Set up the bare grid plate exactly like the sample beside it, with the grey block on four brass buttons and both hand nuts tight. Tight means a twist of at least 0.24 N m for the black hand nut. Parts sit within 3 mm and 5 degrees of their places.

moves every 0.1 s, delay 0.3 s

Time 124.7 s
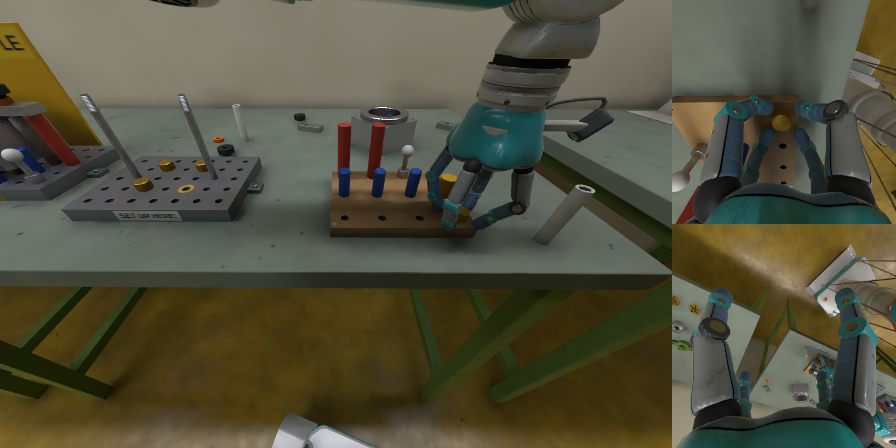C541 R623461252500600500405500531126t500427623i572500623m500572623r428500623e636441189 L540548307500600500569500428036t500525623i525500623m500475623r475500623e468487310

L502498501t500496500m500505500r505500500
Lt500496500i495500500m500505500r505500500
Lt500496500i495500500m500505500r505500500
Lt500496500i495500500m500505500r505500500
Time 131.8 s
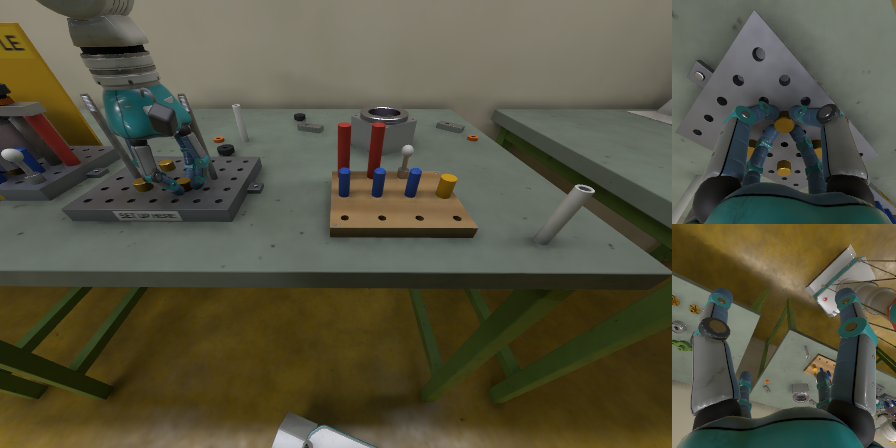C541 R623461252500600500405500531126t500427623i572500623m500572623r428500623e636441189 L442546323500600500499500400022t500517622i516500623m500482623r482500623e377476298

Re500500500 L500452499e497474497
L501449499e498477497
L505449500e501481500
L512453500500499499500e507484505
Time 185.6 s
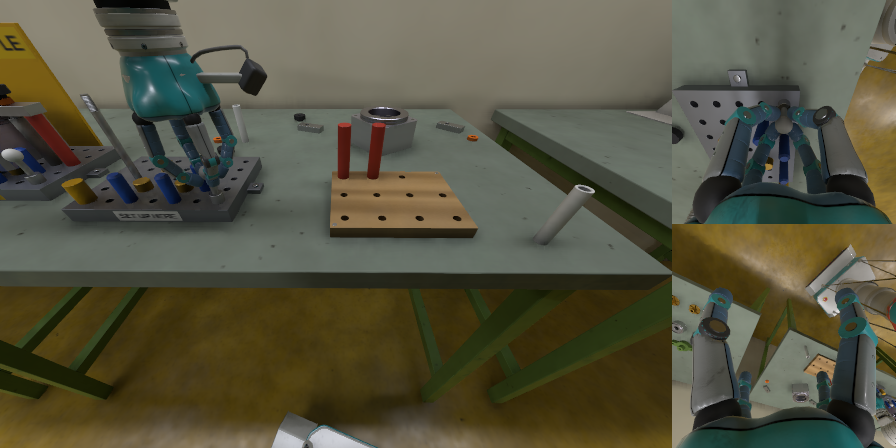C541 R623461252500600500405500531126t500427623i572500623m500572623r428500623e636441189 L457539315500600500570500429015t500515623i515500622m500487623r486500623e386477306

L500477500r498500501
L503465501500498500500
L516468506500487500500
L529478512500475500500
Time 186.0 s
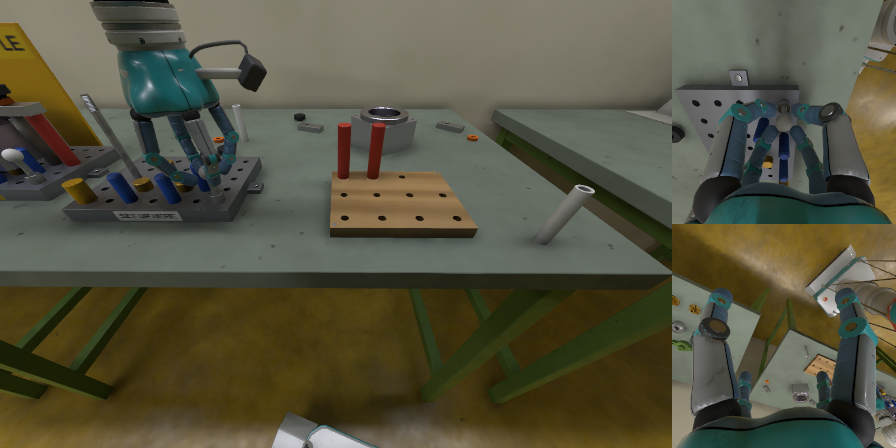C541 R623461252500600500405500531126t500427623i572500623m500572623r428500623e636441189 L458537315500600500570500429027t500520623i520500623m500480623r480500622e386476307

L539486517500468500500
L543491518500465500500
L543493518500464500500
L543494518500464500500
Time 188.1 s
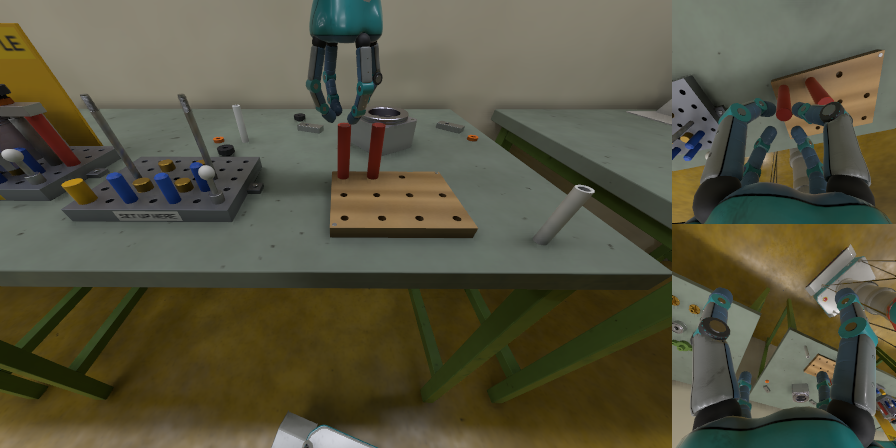C541 R623461252500600500405500531126t500427623i572500623m500572623r428500623e636441189 L503526335500600500588500548031t500522623i522500623m500478623r478500623e432475321

hold
hold
hold
L500498499500499500500t500496501i494500500m500505500r506500500
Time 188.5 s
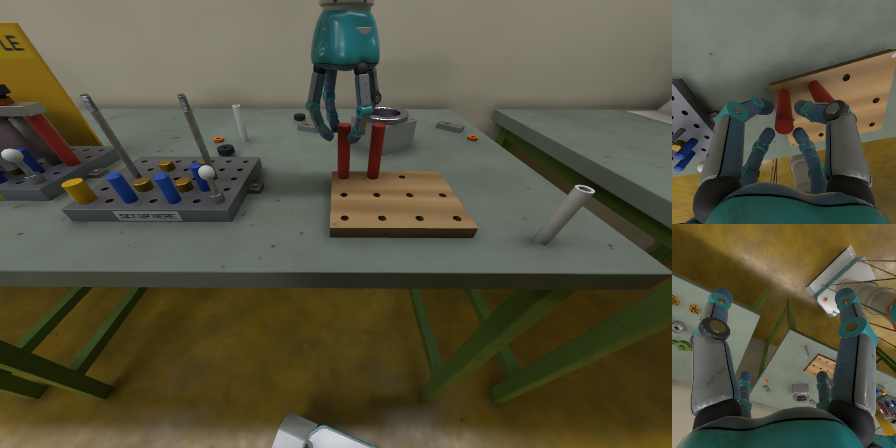C541 R623461252500600500405500531126t500427623i572500623m500572623r428500623e636441189 L503531335500600500588500548036t500524623i524500623m500475623r476500623e432479321

hold
Lt500495500m500505500
Lt500494500i494500500m500506500r506500500
Lt500494500i494500500m500506500r506500500
Lt500494500i494500500m500506500r506500500
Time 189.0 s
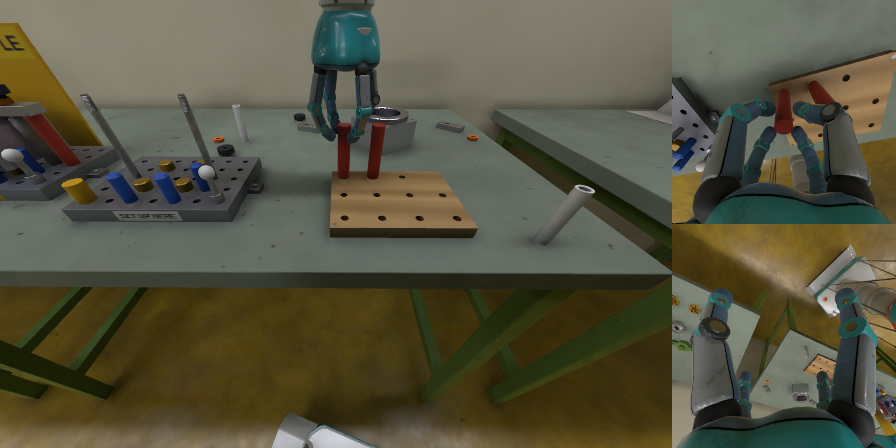C541 R623461252500600500405500531126t500427623i572500623m500572623r428500623e636441189 L503531335500600500587500549029t500521624i520500624m500479623r480500624e432479321

Lt500494500i494500500m500506500r506500500
L499496499t500499499i499500499m500506499r502500499
L499491499t500495497i493500496m500506496r507500496
L500482500t500490494i485500491m500514492r515500491
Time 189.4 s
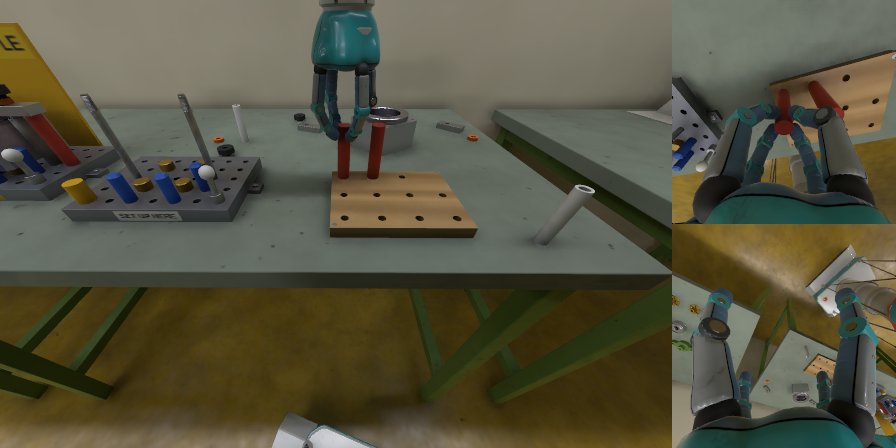C541 R623461252500600500405500531126t500427623i572500623m500572623r428500623e636441189 L503531335500600500587500549018t500515624i516500624m500484624r485500624e432479321

L500467500t500485492i479500488m500519488r521500488
L499454499i479500488m500519489r521500488
L492450499m500519489
L482453499500499500500
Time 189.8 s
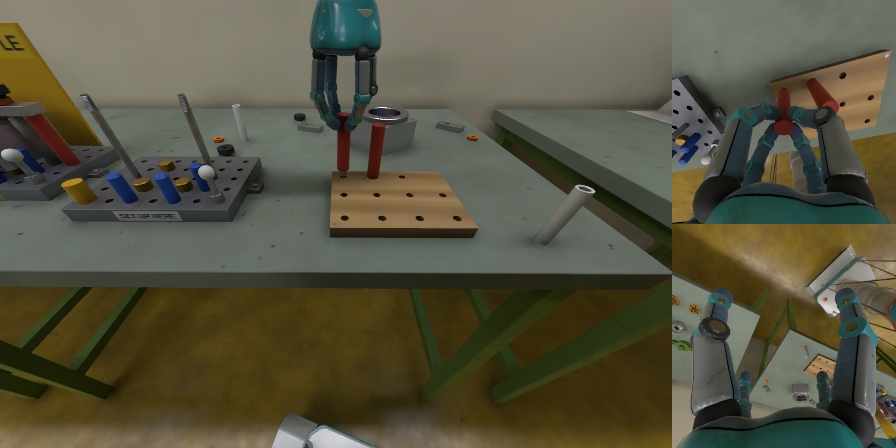C541 R623461252500600500405500531126t500427623i572500623m500572623r428500623e636441189 L503526335500600500587500549015t500514623i514500623m500486623r486500623e432477321

L469464498500498500500
L457475498500496500500
L451482498500496500500
L450484498500496500500
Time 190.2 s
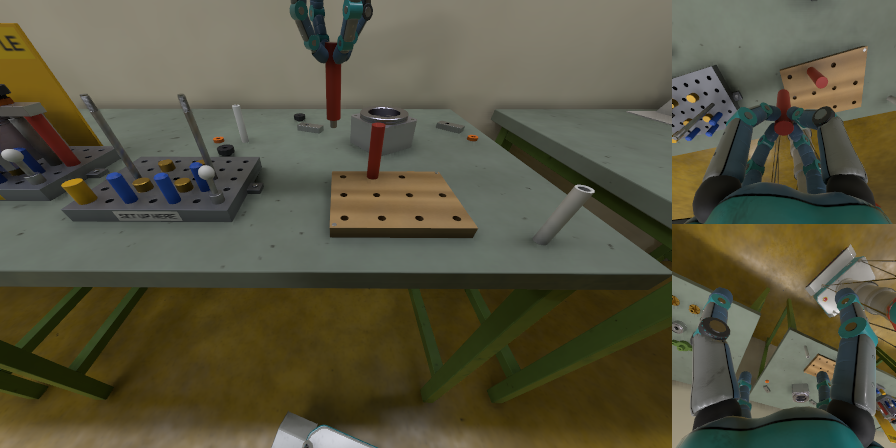C541 R623461252500600500405500531126t500427623i572500623m500572623r428500623e636441189 L497506335500600500587500549015t500514623i514500623m500486623r487500623e429467321

L451485498499496500500
L450486498499496500500
L450486498500496501500
L450485498500496501500
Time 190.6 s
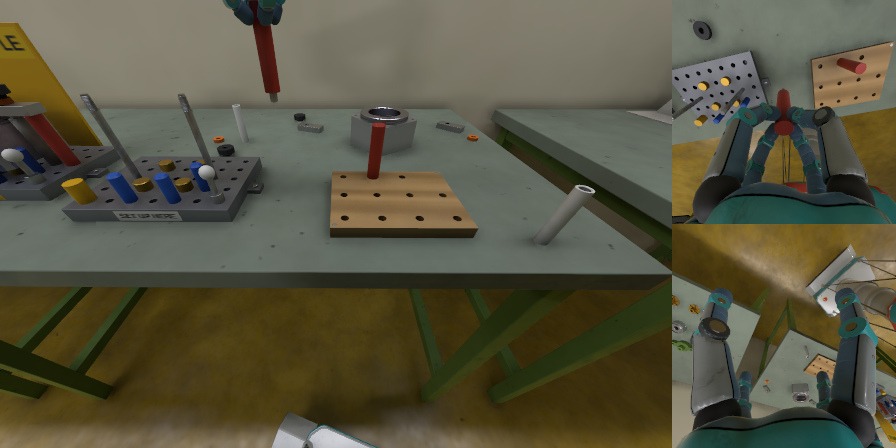C541 R623461252500600500405500531126t500427623i572500623m500572623r428500623e636441189 L476499334500600501584499555015t500514623i514500623m500486623r487500623e410462318

L450485498500496500500
L450486498500496500500
L450486498500496500500
L450485498500496500500e470485467
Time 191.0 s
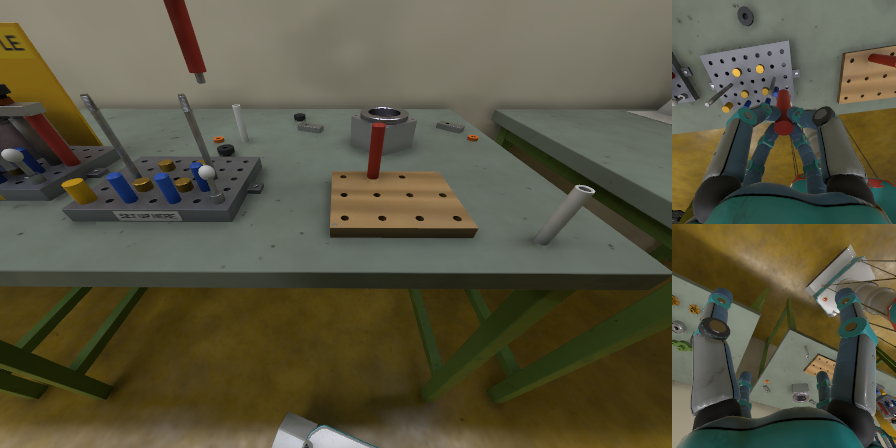C541 R623461252500600500405500531126t500427623i572500623m500572623r428500623e636441189 L454493333500600500580500560015t500514623i514500623m500486623r487500623e391459309

L450485498500496501500e473485466
L451487498500496501500e476488466
L452497498500495500500e479489465
L456509499500496500500e482490466
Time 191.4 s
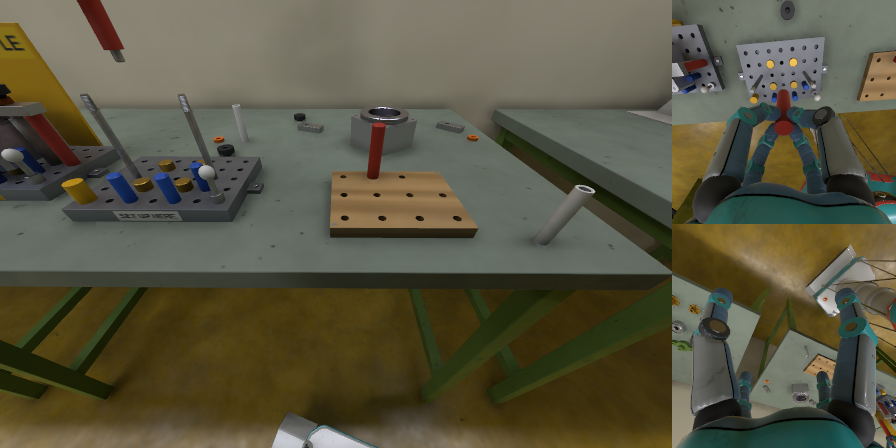C541 R623461252500600500405500531126t500427623i572500623m500572623r428500623e636441189 L432488332500600500576499565015t500514623i514500623m500486623r487500623e376454295

L471526499500498501500
L487541499
L496549500
L499549500
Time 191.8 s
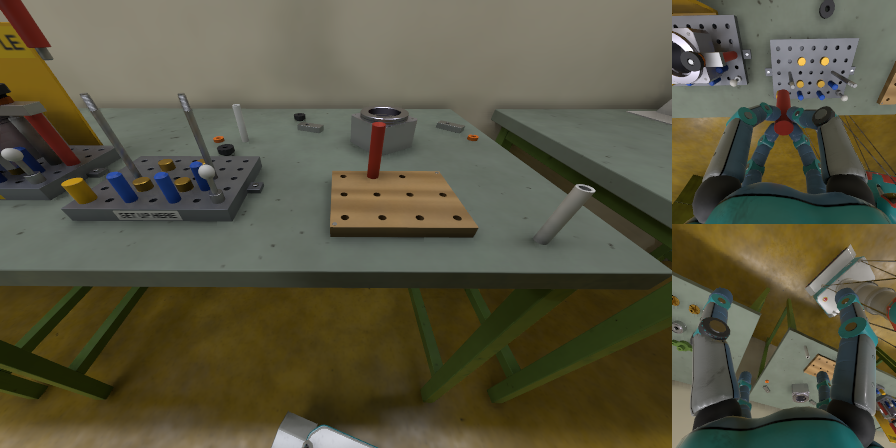C541 R623461252500600500405500531126t500427623i572500623m500572623r428500623e637441189 L412489332500600500572500569015t500514623i514500623m500486623r487500623e366449280

L500549499
L500547499
L500532499
L500515500
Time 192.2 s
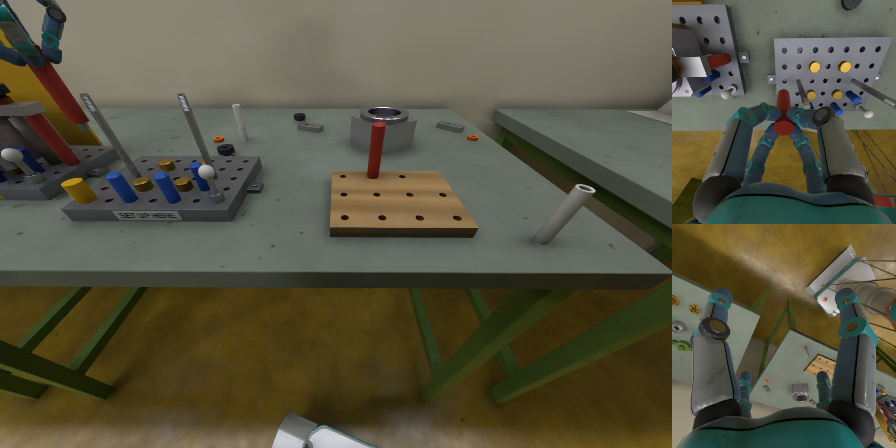C541 R623461252500600500405500531126t500427623i572500623m500572623r428500623e637441189 L411512332500600500572500569015t500514623i514500623m500486623r487500623e364451277

L500504499
hold
L500498500
L500498500
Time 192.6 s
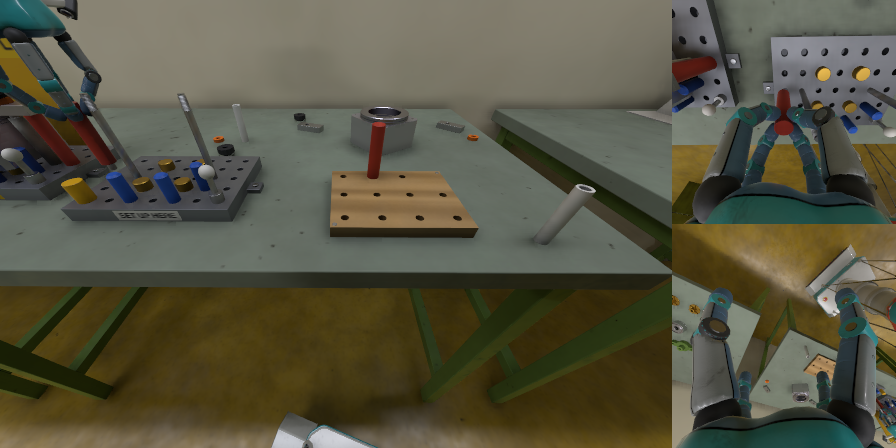C541 R623461252500600500405500531126t500427623i572500623m500572623r428500623e636441189 L411524332500600500572500569015t500514623i514500623m500486623r487500623e364455279

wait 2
L501502499
L502505499
L502504499
L501502499
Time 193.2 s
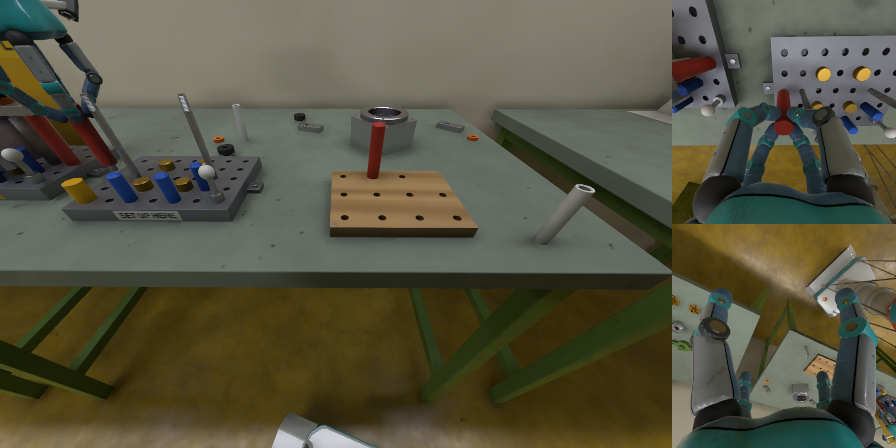C541 R623461252500600500405500531126t500427623i572500623m500572623r428500623e636441189 L411524332500600500572500570015t500514623i514500623m500486623r487500623e364455279

Lt500486492i480501489m501519489r519501489
L500500499
L499500499
hold
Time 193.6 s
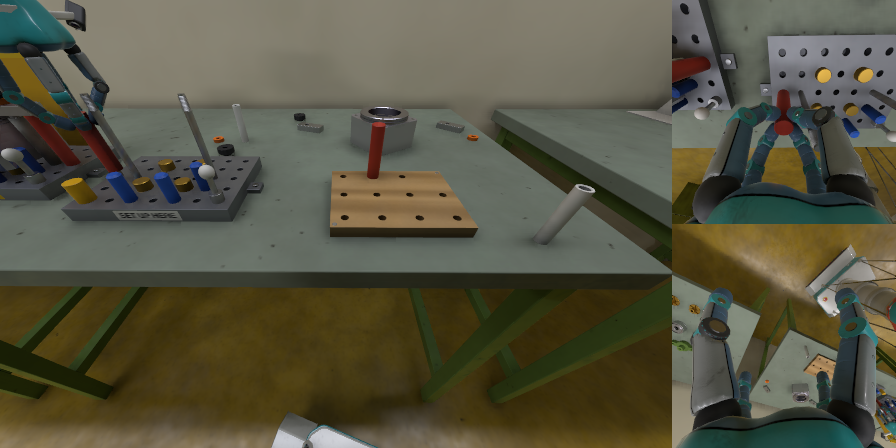C541 R623461252500600500405500531126t500427623i572500623m500572623r428500623e636441189 L411527331500600500572500570015t500514623i514500623m500486623r487500623e364456280

L499499499
L500500499
L500501500
L500502500
hold
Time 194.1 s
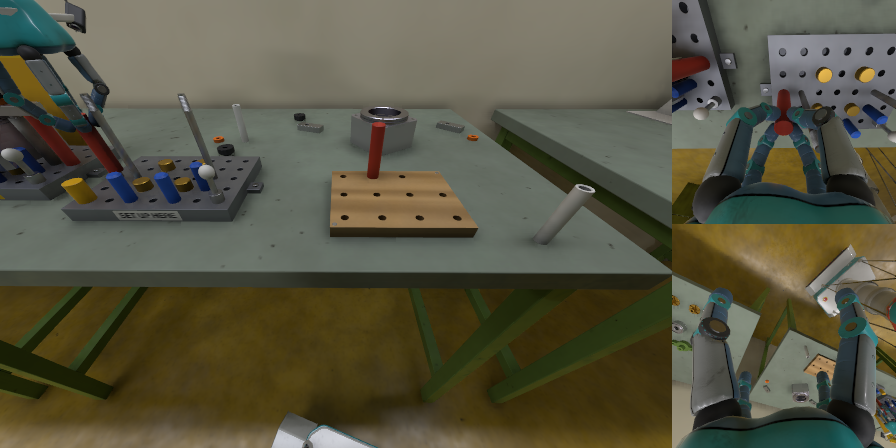C541 R623461252500600500405500531126t500427623i572500623m500572623r428500623e636441189 L411527331500600500572500570014t500514623i514500623m500486623r487500623e364456280

hold
L499496499
L499490499
L500490500
hold
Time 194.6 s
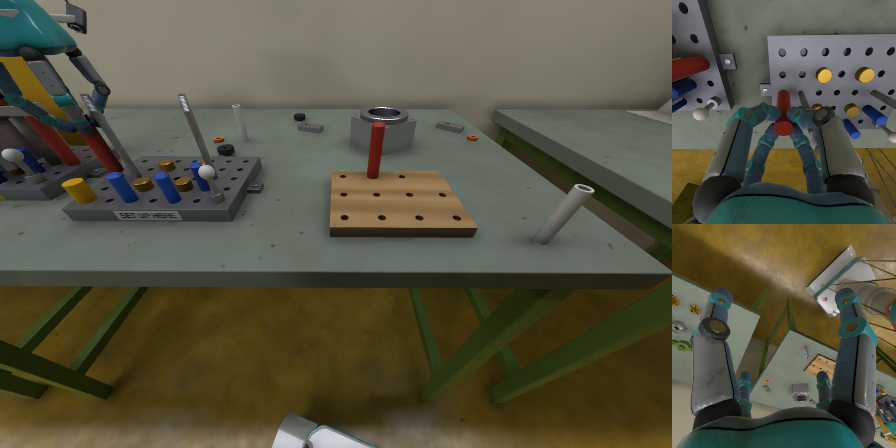C541 R623461252500600500405500531126t500427623i572500623m500572623r428500623e636441189 L411527331500600500572500570014t500514623i514500623m500486623r487500623e364456280

L500497500i480501489m501519489r519501489
Li480501489m501519489r519501489
Li480501489m501519489r519501489
Li480501489m501519489r519501489
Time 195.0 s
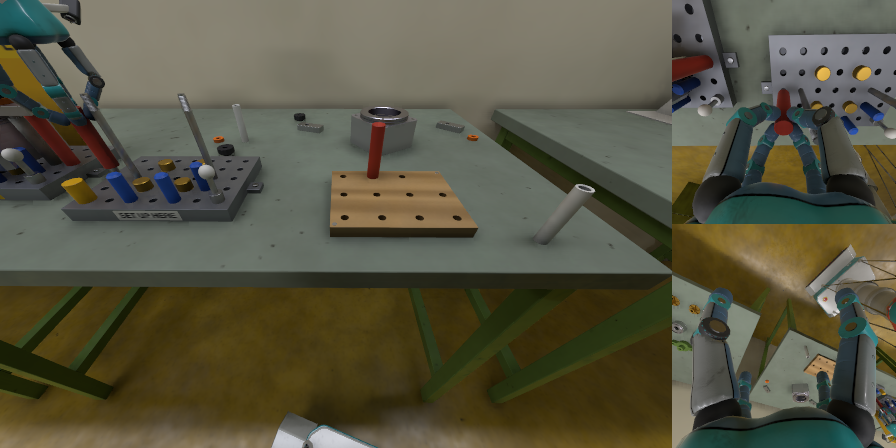C541 R623461252500600500405500531126t500427623i572500623m500572623r428500623e636441189 L411525331500600500572500570014t500514623i514500623m500486623r487500623e364455279

Li480501489m501519489r519501489
L500501499i480501488m501519489r519501489
L500503500i480501488m501519489r519501489
L500503500i480501489m501519489r519501489
L499501499i480501489m501519489r519501489
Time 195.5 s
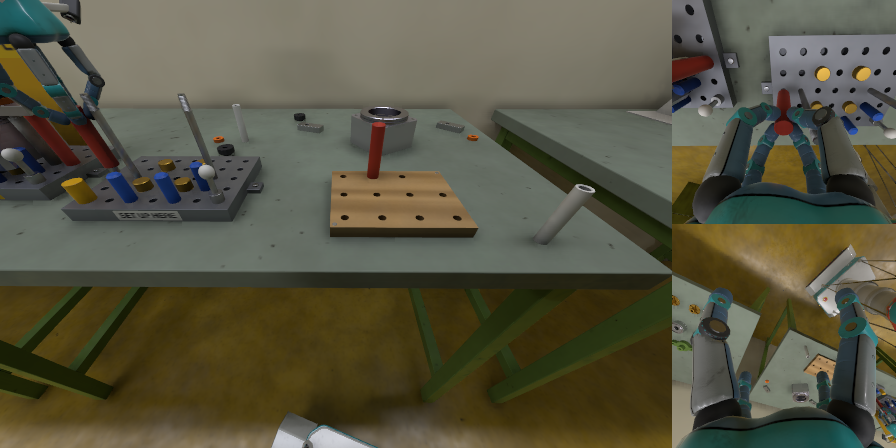C541 R623461252500600500405500531126t500427623i572500623m500572623r428500623e637441189 L411525331500600500572500570014t500514623i514500623m500486623r487500623e364455279

L500500499i480501489m501519489r519501489
L500500499i480501489m501519489r519501489
L500500499i480502488m501519489r519502489
L499500499i480502488m501519489r519502489
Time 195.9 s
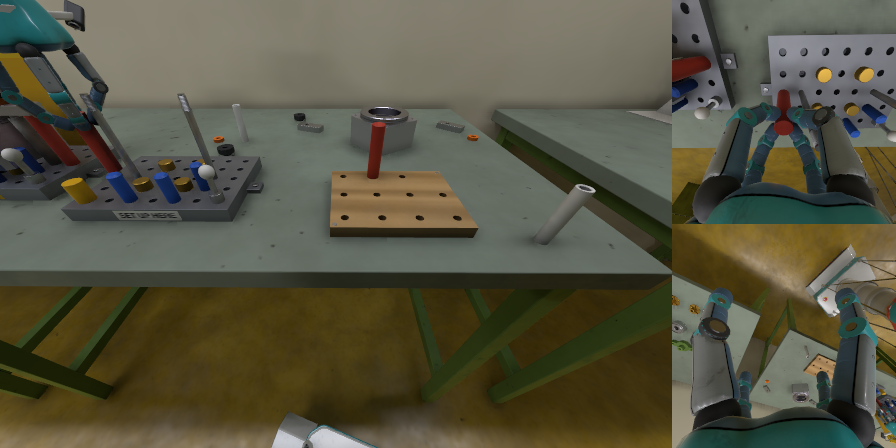C541 R623461252500600500405500531126t500427623i572500623m500572623r428500623e636441189 L411527331500600500572500570014t500514623i514500623m500486623r487500623e364456280

Li480502488m501519489r519502489
L500499500i480502489m501519489r519502489
L500500500i480502489m501519489r519502489
Li480502489m501519489r519502489
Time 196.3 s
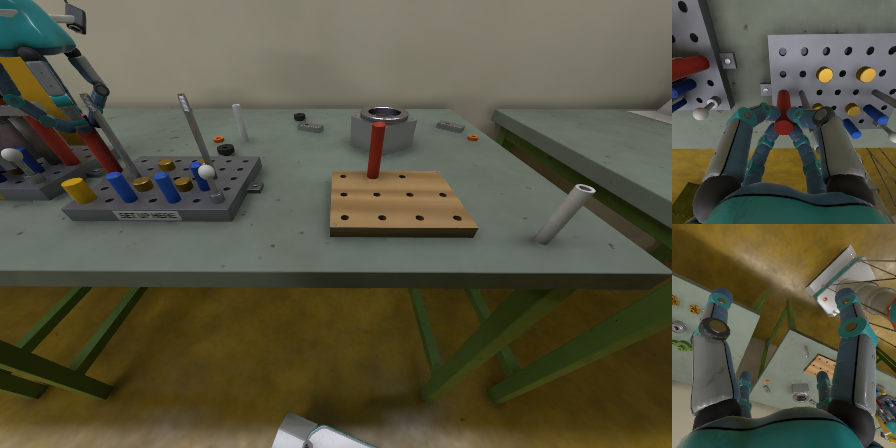C541 R623461252500600500405500531126t500427623i572500623m500572623r428500623e636441189 L411528331500600500572500570014t500514623i514500623m500486623r487500623e364456280

L500499499i480502488m501519489r519502489
L500499499i480502488m501519489r519502489
Li480502488m501519489r519502489
Li480502488m502519489r519502489
Li480502489m502519489r519502489
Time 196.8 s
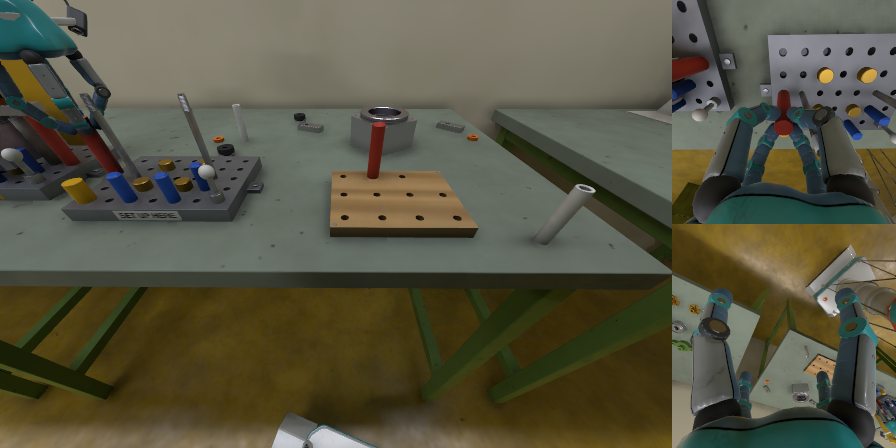C541 R623461252500600500405500531126t500427623i572500623m500572623r428500623e637441189 L411528331500600500572500570014t500514623i514500623m500486623r487500623e364456280

L500502500i480502489m502519489r519502489
L500506500i480502488m502519489r519502489
L500504499i480502488m502519489r519502489
L500500499i480502488m502519489r519502489
Li480502489m502519489r519502489
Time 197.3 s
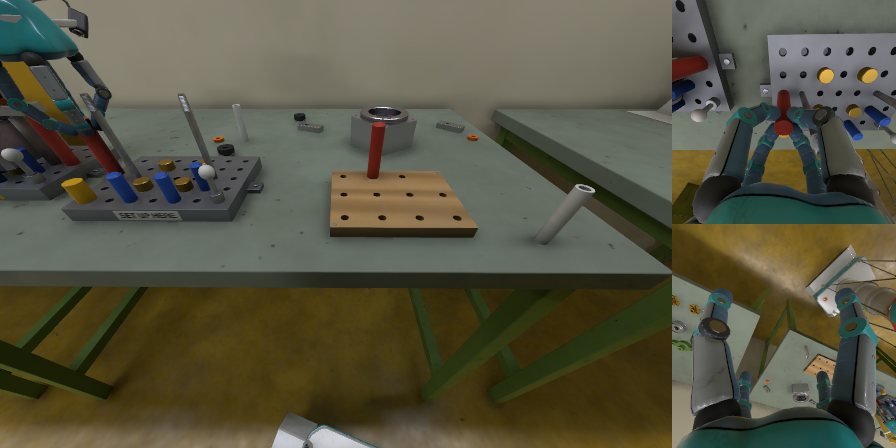C541 R623461252500600500405500531126t500427623i572500623m500572623r428500623e636441189 L411529331500600500572500569014t500514623i514500623m500486623r487500623e364457280

Li480502489m502519489r519502489
Lt500489494i485501492m501514492r515501492
Lt500496498i495501498m500505498r505501498
Lt500501500i501500500m500499500r499500500
L500498500t500502500i502500500m500498500r498500500
L500497500t500503500i503500500m500497500r497500500
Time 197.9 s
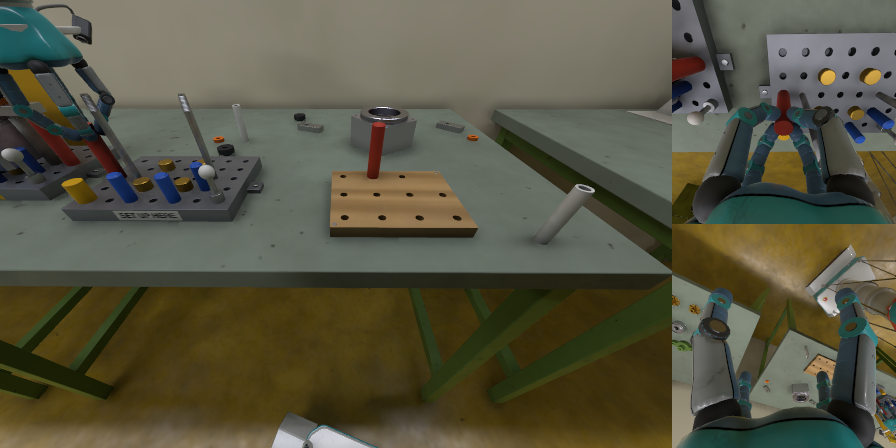C541 R623461252500600500405500531126t500427623i572500623m500572623r428500623e636441189 L411530331500600500572500570016t500514623i515500623m500486623r486500623e364457280

L500496500t500504500i504500500m500496500r496500500
L500492499t500509500i508500500m500491500r491500500
L500476499t500507500
L500460499m500494500
L504452500
L513453500
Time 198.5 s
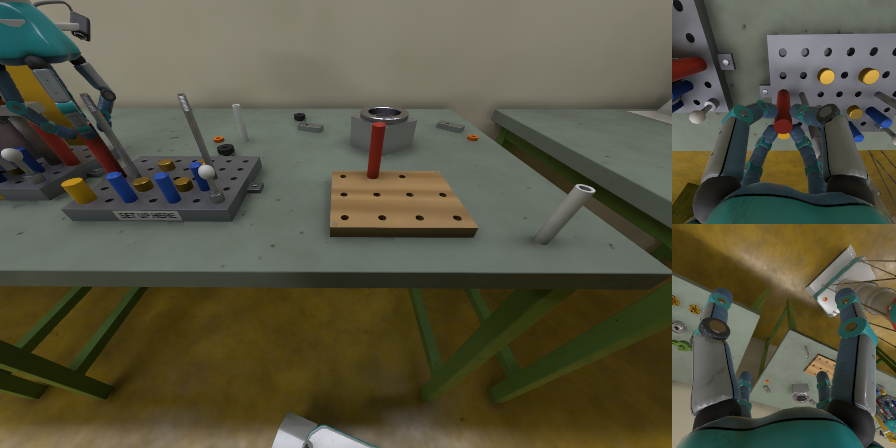C541 R623461252500600500405500531126t500427623i572500623m500572623r428500623e636441189 L411529331500600500572500570025t500520623i519500623m500481623r482500623e364457280

L529469500
L543488501e515511530
L550500502
L552505501
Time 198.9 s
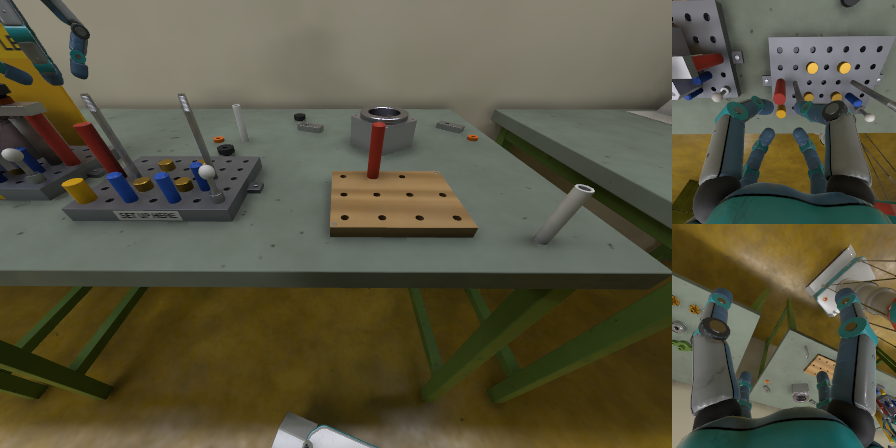C541 R623461252500600500405500531126t500427623i572500623m500572623r428500623e637441189 L413513331500600500572500570036t500524623i524500623m500475623r476500623e365452279

L552508500500500499500
L551508500
L551507501
L551507501
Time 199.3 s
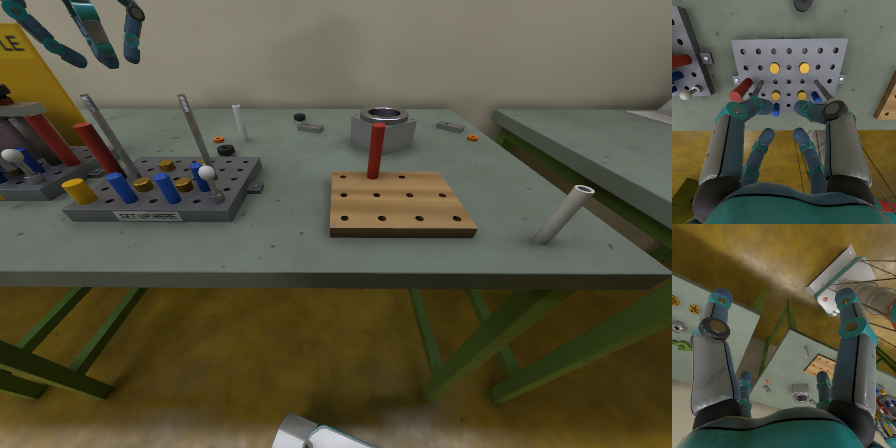C541 R623461252500600500405500531126t500427623i572500623m500572623r428500623e636441189 L435509332499600500572500569036t500524623i525500623m500475623r475500623e373459294

L551508500
L552507500
L551507501
L551507501
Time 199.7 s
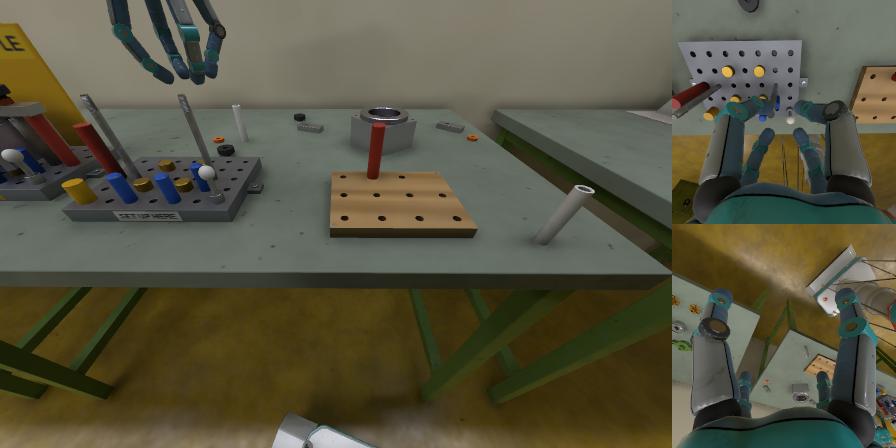C541 R623461252500600500405500531126t500427623i572500623m500572623r428500623e636441189 L457513333500600500572500569036t500524623i525500623m500475623r475500623e389467309

L551507500
L551507500
L551507500500500500500
L550507500
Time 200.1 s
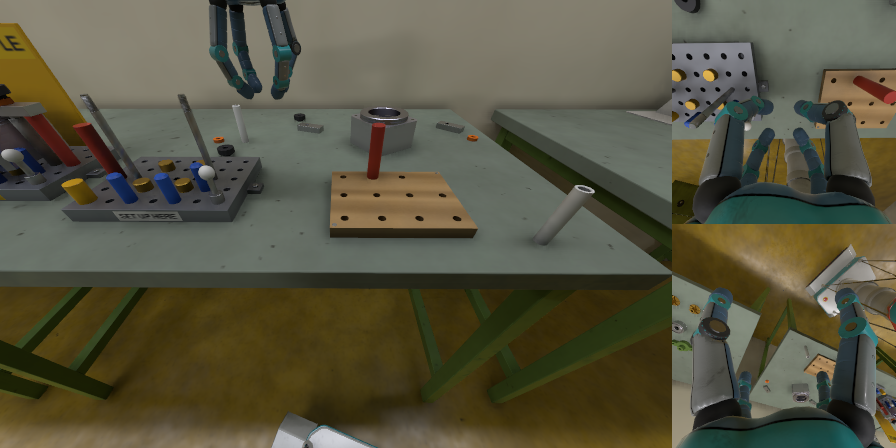C541 R623461252500600500405500531126t500427623i572500623m500572623r428500623e636441189 L480517333500600500572500569036t500524623i525500623m500475623r475500623e410471318

L549509500
L544511500
L527517500
L509520500
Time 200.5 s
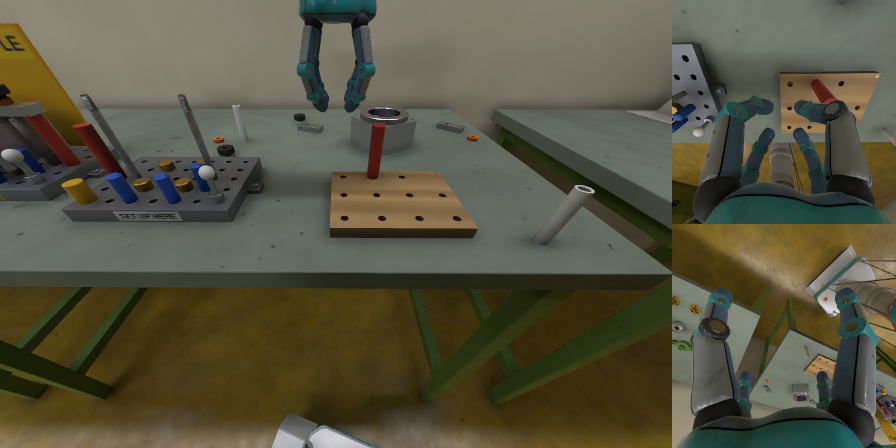C541 R623461252500600500405500531126t500427623i572500623m500572623r428500623e636441189 L503521334499600500572501569036t500524623i525500623m500475623r475500623e432474321

L500514500
L499505499
hold
L500499499
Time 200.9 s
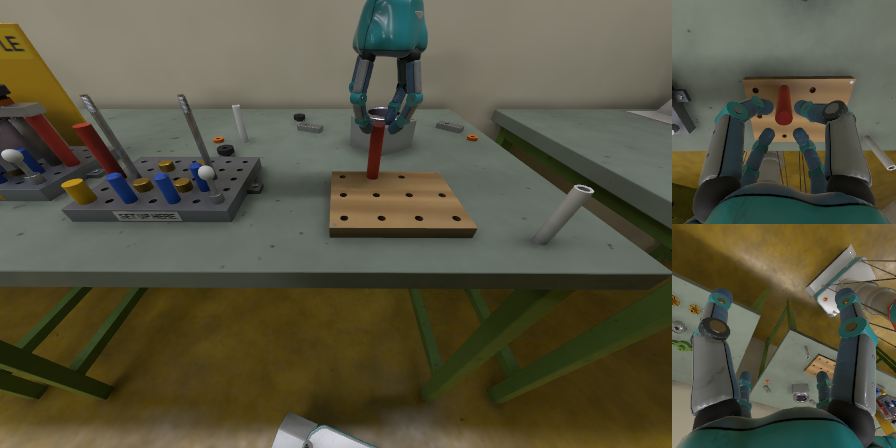C541 R623461252500600500405500531126t500427623i572500623m500572623r428500623e636441189 L515529335499600500572500569036t500524623i525500623m500475623r475500623e445478320

hold
hold
hold
L499498500t500495500i494500500m500505500r505500500
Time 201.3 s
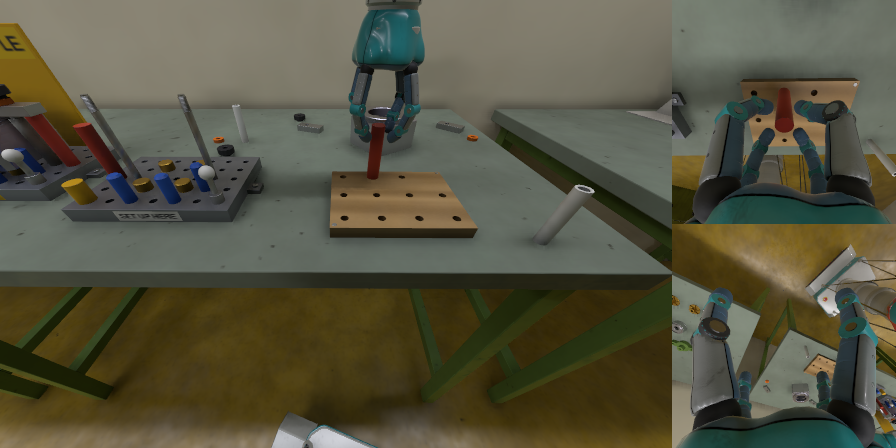C541 R623461252500600500405500531126t500427623i572500623m500572623r428500623e636441189 L515531334500600500572500569036t500524623i525500623m500475623r475500623e445479320

L499498501
L500498501t500495500r505500500
Lt500495500i494500500m500505500r506500500
Lt500495500i494500500m500505500r506500500
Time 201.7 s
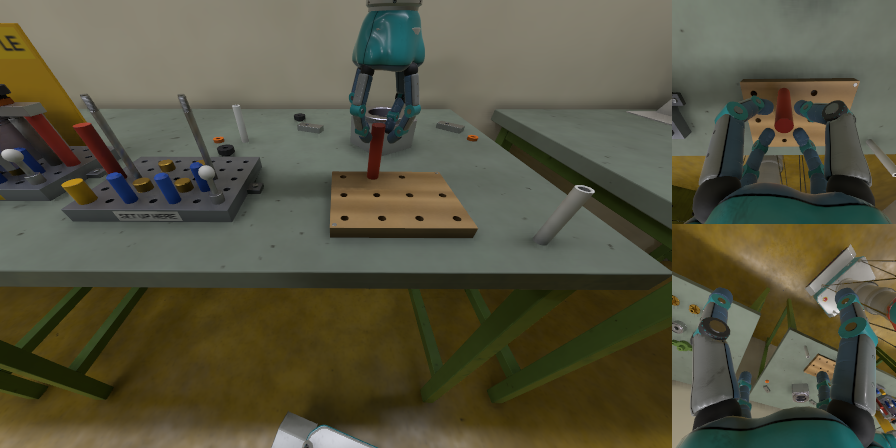C541 R623461252500600500405500531126t500427623i572500623m500572623r428500623e636441189 L515531334500600500572500569036t500524623i525500623m500475623r475500623e445479320

Lt500495500i494500500m500505500r506500500
Lt500495500i494500500m500505500r506500500
L500497499i498500499m500505500r502500499
L500492499t500497499i495500498m500503499r505500498
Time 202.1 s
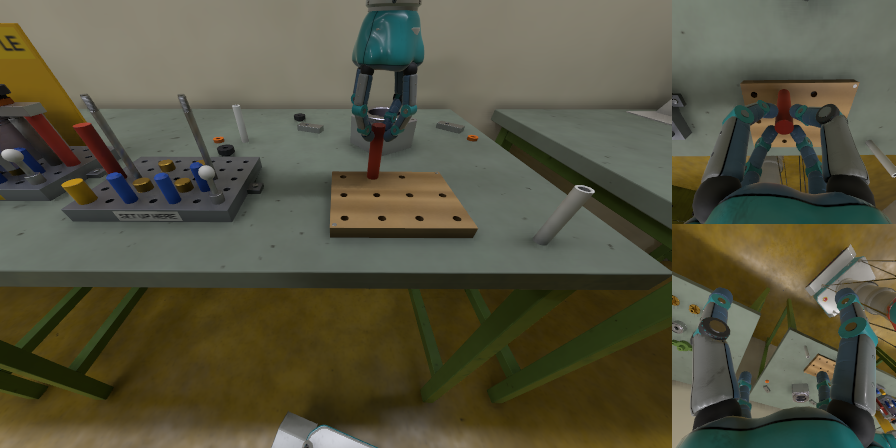C541 R623461252500600500405500531126t500427623i572500623m500572623r428500623e636441189 L515531335500600500572500569022t500517623i517500624m500481623r482500624e445479320

L498485499t500493495i487500493m500511494r513500493
L488481499t500488492i480500488m500518489r519500489
L476481498t500486492i478500487m500520488r521500488
L464486497t500487493i480500488m500519489
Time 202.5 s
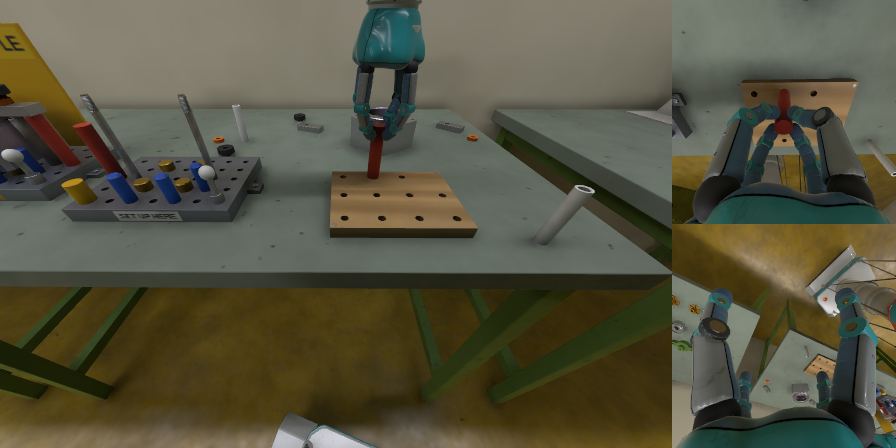C541 R623461252500600500405500531126t500427623i572500623m500572623r428500623e636441189 L515530335500600500572500569017t500515624i515500624m500484624r484500624e445478320

L457493496
L454496496
L453496497
L453496497
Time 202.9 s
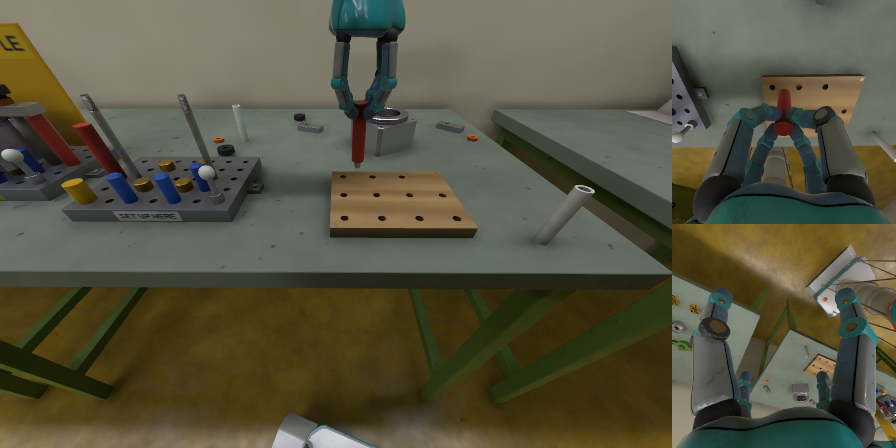C541 R623461252500600500405500531126t500427623i572500623m500572623r428500623e636441189 L506523334500600501572500569015t500513622i513500623m500485623r486500623e435475321

L453496496
L453496496
L453496497
L454498496500499500500
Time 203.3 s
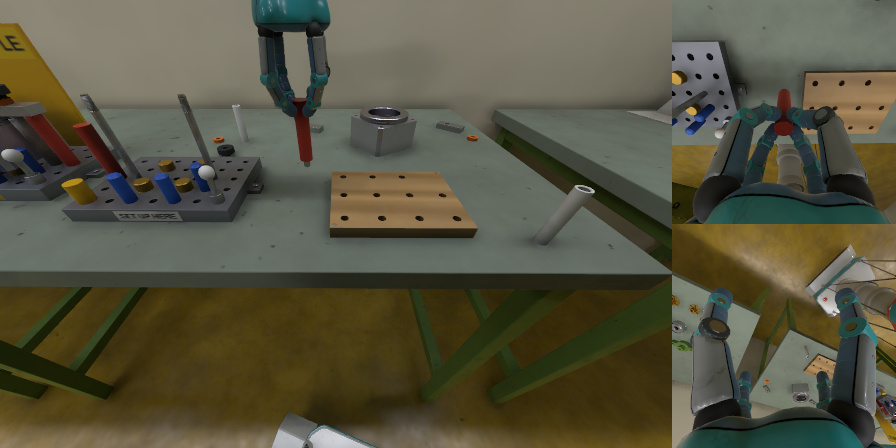C541 R623461252500600500405500531126t500427623i572500623m500572623r428500623e636441189 L485522333500600501572500569015t500513622i513500623m500485623r486500623e415474319

L457499496
L474502498
L491506499
L499505500
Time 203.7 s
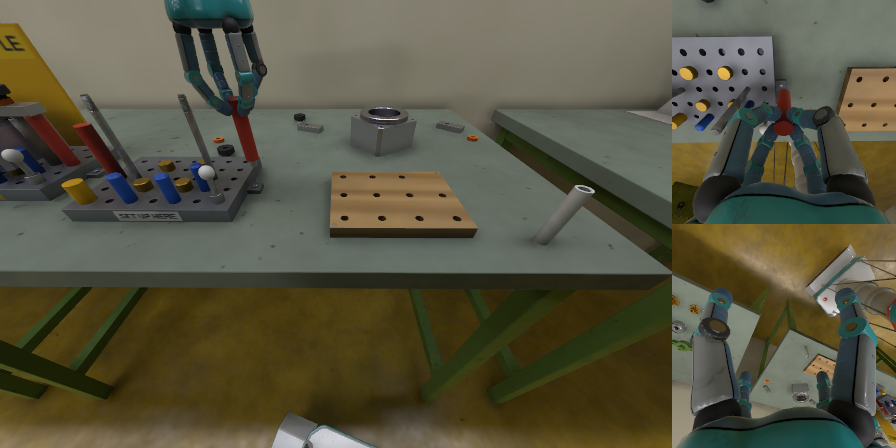C541 R623461252500600500405500531126t500427623i572500623m500572623r428500623e636441189 L465522331500600500572500570015t500513622i513500623m500485623r486500623e395472312

hold
hold
hold
hold
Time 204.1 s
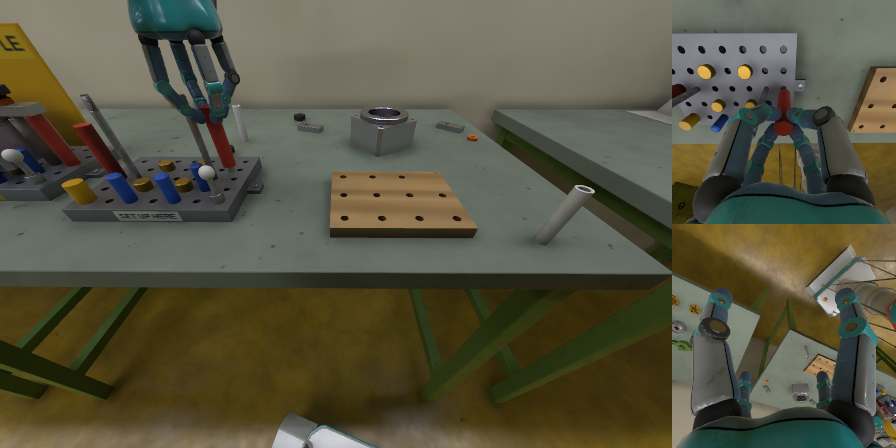C541 R623461252500600500405500531126t500427623i572500623m500572623r428500623e636441189 L458524331500600500571500570015t500513622i513500623m500485623r486500623e389472308

L499502500
L498505500e498499499
L499504500
L500501499
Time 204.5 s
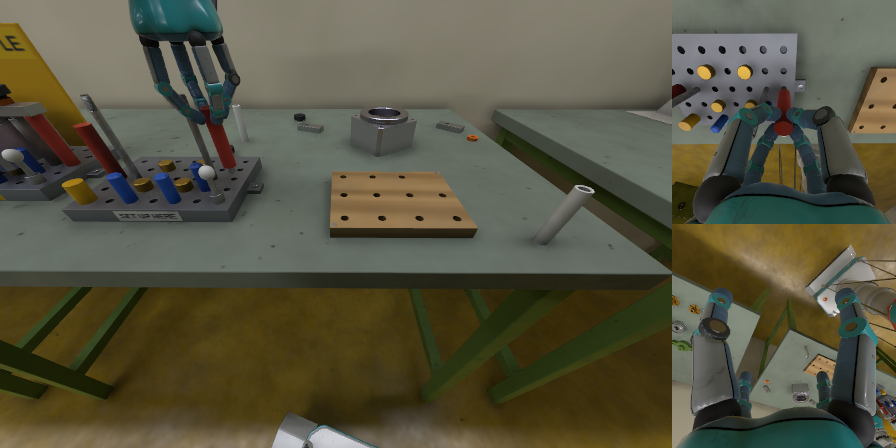C541 R623461252500600500405500531126t500427623i572500623m500572623r428500623e636441189 L458524331500600500571500570015t500513622i513500623m500485623r486500623e389472308

L500501499
L500500499
L500500499
hold
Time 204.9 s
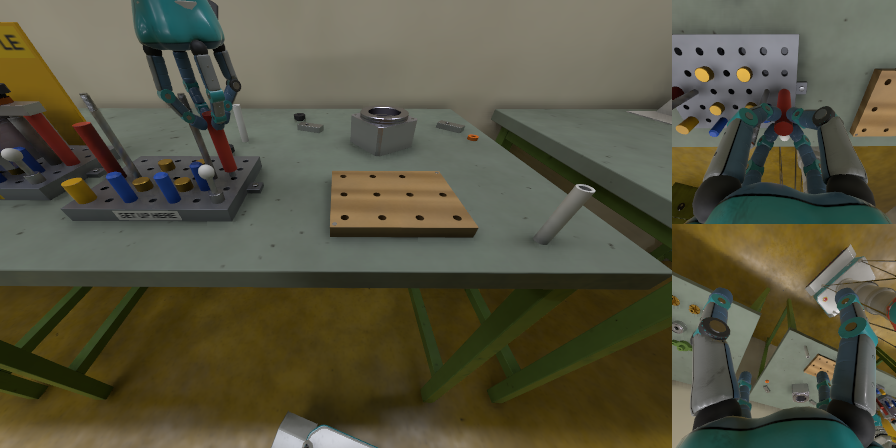C541 R623461252500600500405500531126t500427623i572500623m500572623r428500623e636441189 L457526331500600500571500570015t500513622i513500623m500485623r486500623e389471308

L500499499
L500499499
L500500499
L499500499t500488494i481500489m499520488
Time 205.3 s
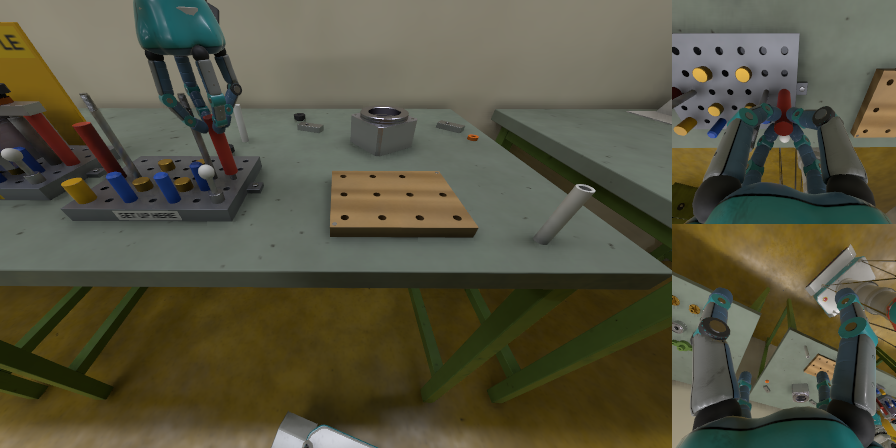C541 R623461252500600500405500531126t500427623i572500623m500572623r428500623e636441189 L457527331500600500571500570015t500513622i513500623m500485623r486500623e389472308

hold
hold
L500498500
hold
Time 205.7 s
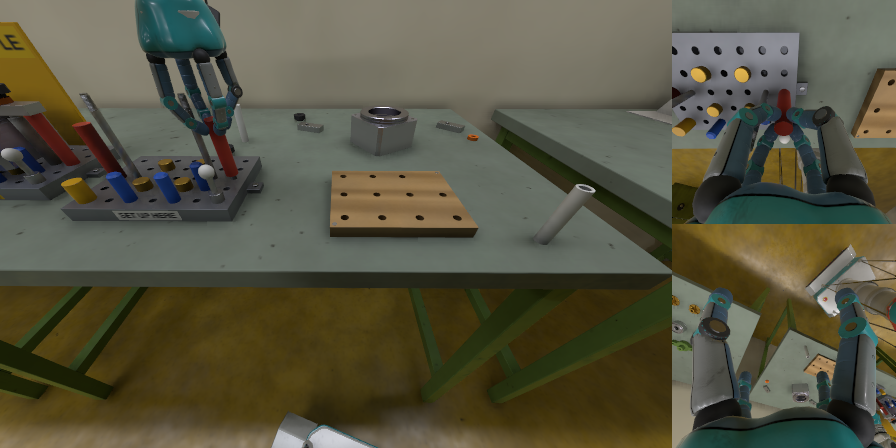C541 R623461252500600500405500531126t500427623i572500623m500572623r428500623e636441189 L457528331500600500571500570015t500513622i513500623m500485623r486500623e389472308

L500499499
L500502499
L500506499
hold
